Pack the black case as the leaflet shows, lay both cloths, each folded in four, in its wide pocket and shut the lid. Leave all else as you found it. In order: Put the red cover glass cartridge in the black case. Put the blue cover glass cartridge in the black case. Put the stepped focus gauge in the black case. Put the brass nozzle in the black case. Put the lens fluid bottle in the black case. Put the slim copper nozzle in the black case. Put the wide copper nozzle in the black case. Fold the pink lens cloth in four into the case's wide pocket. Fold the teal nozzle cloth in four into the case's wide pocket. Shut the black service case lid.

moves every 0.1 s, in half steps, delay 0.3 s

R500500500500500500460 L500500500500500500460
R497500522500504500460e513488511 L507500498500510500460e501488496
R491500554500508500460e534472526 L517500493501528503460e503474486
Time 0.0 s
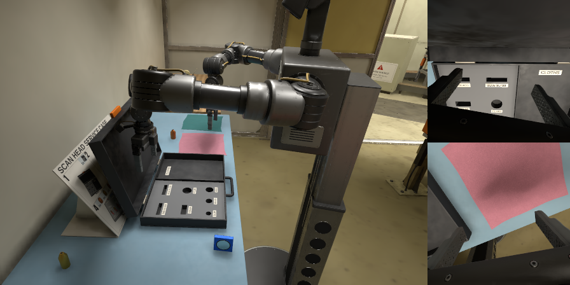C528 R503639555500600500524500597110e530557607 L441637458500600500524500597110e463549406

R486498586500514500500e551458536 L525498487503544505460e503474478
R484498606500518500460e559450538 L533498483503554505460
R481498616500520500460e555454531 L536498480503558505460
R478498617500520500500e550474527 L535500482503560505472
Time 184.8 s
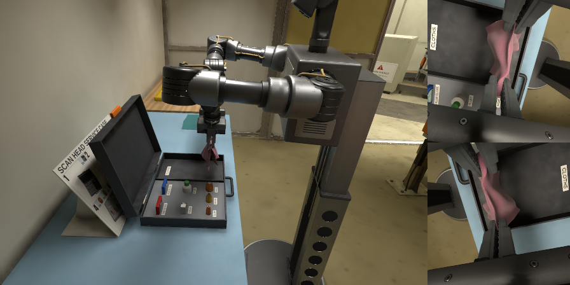C528 R502633506500599483400501502003e505548577 L502633485500598518600500498008e480549419

hold
hold
hold
hold
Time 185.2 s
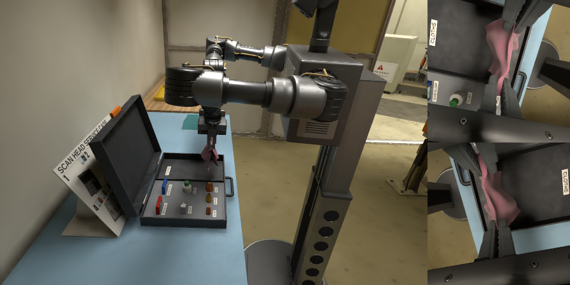C528 R502633506501598482400501501003e505548576 L502633485500598517600500499008e481549418

hold
R498532506 L498532506
R496564507499502502500 L493564508
R474580508 L472580508500502500500
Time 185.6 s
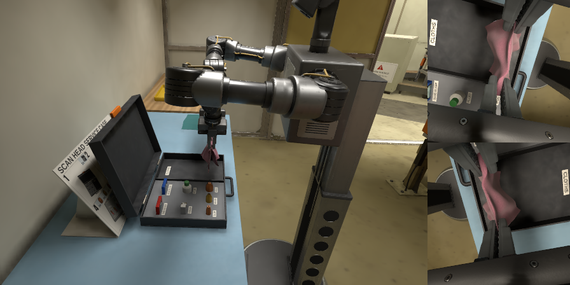C528 R502633506500598483400501501003e505548576 L502633485500598518600500499008e481549418

R448572506 L446572505
R427566503 L428566501
R422560500 L422560500
R420556499e493528470 L422556500500500500490e503528499
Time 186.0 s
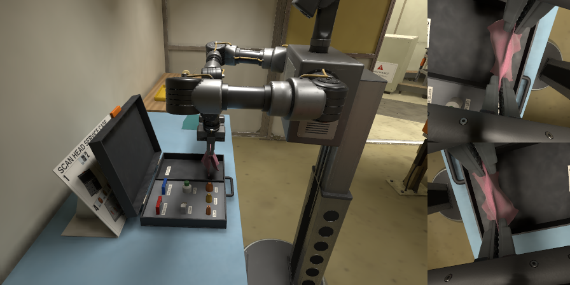C528 R500643507500598482400500502003e505556576 L500643486500598517600500498004e481558419

R424554500 L424554500e503524503
R426550501 L425552503e504526514
R426550501 L426550501e504526512
R426542501 L426542501e504522520
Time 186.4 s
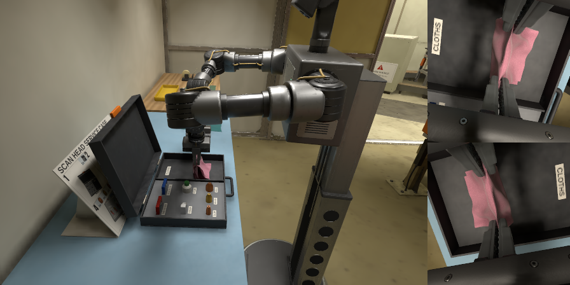C528 R485656507500598482400501502003e504564573 L485656486501599517600499498004e481566418

R429534499 L429532499e503514524
R430522500 L430522502
R437518500 L434516501
R441510501 L442510502
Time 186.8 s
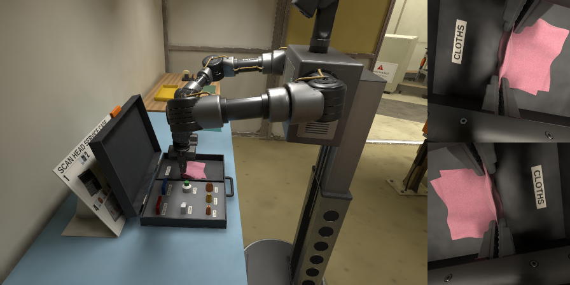C528 R470666508500598482400501502003e502570564 L470666487501599517600499498004e482571421

R449506500502500501500 L451506501
R468504500 L469504498
hold
hold
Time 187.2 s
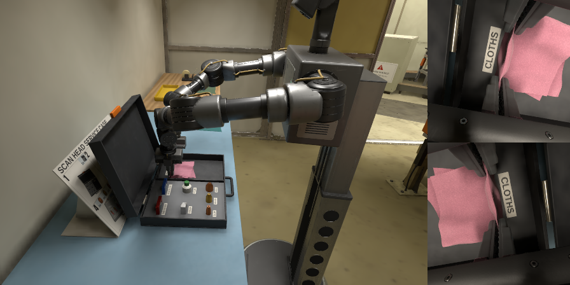C528 R457670508500598482400500501003e501573553 L457670487501598517600499498004e483573428

hold
hold
R500500500
hold
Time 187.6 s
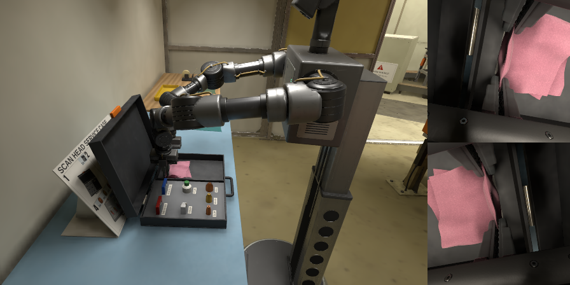C528 R453670508500599483400500502003e501573548 L453670487501598517600500498004e483573430

hold
hold
R500500500
hold
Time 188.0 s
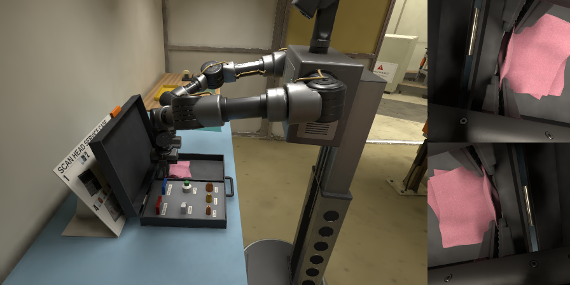C528 R453669508500599483400500502003e501573548 L453670487500599517600500498004e483573430

hold
hold
hold
R500502500500500500519 L500502500500500500518
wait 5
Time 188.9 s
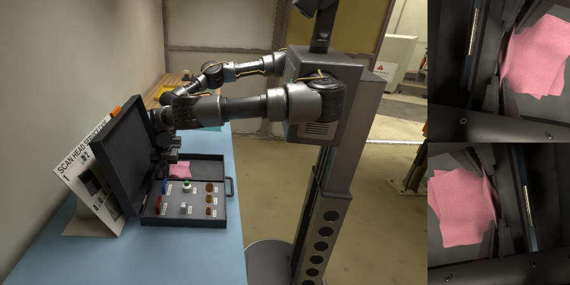C528 R453669508500599483400500502011e501573548 L453670487501599517600500498006e483573430

hold
hold
hold
hold
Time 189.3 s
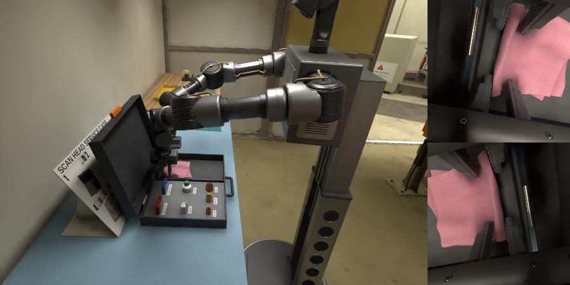C528 R453670508500599483400500502022e501573548 L453670487501599517600500498022e483573430

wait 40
R493496502 L491494501
R478490501 L477486501500498500500
R475474500499500502500 L475468500
R486454497 L485448499
R503432503500498500500 L506428500499498502500
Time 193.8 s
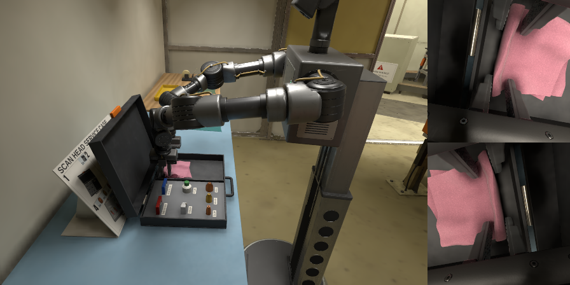C528 R452669508500599483400500502022e501573547 L452669487501598517600500498022e483573430

R517412506502494501500 L526416498499494502500
R521420513504480501500 L552424494496482499500
R518448523508462501500 L575448489492464497500e496468463
R508476532512450502514 L589474485488450498514
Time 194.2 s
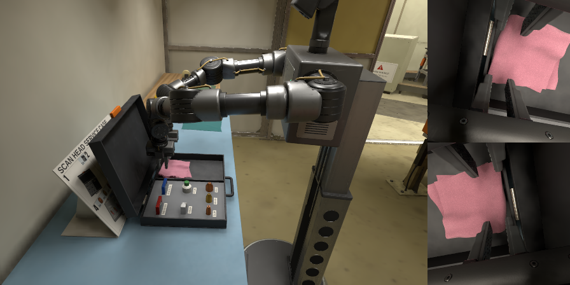C528 R450659508500598483400500501022e500568547 L450658487500599517600501500022e482567429

R499492534514444503500 L590492481487446496500
R495498534513444504500 L590500481487444494500e497492508
R495500534513446506500e501476490 L590502483487444494500e498474518
R496500530511454506500e499482497 L582500487488450492500e500466525
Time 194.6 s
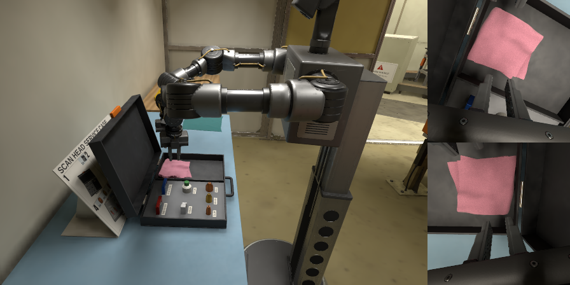C528 R453649513502599489403499474029e500557552 L465649485496599511597501526022e481560422

R498498527509462505500e501482498 L567500488492460493500e501472522
R499502516505476504500e499490502 L545502492494474494500e502480513
hold
hold
